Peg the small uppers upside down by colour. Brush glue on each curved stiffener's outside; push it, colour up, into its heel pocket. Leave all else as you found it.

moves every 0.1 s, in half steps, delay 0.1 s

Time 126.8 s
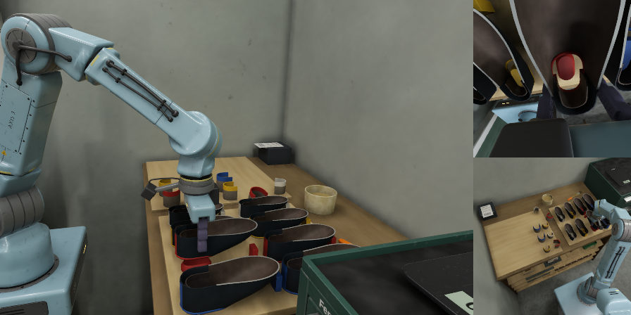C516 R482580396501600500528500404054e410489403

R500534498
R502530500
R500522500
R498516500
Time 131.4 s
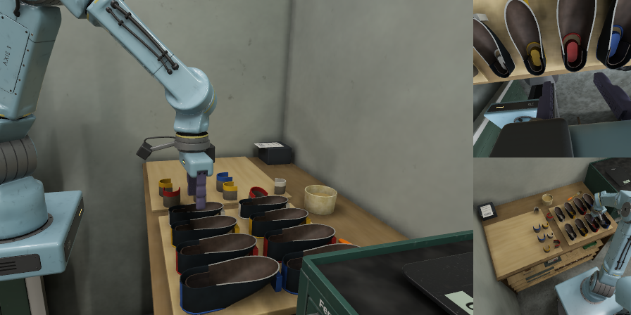C516 R478561404501600500539500408059e413459405

R448526604500438502500
R448526604500434502500
R448526604500432500500
R448526604500434500500
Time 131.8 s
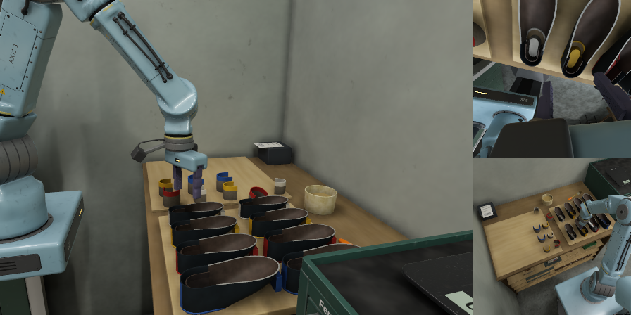C516 R466568430500600500580500440059e412457414

R449526606500436502500
R451526606500438502500
R452526600502442500500
R456524590502454500500
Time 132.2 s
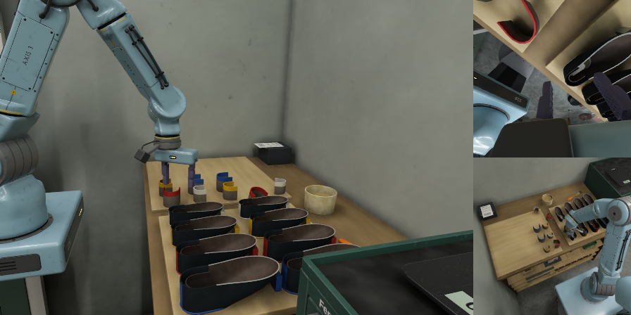C516 R455573453500600500599500484059e415459422

R463518576500470502500
R474512553500484500500
R485508533
R493504514
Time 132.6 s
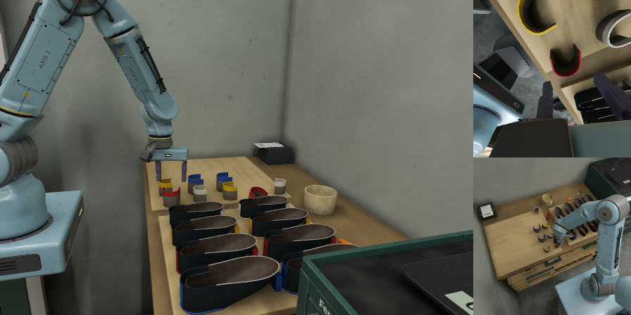C516 R447577468500600500600500505059e418460430

hold
hold
hold
hold
R502518504
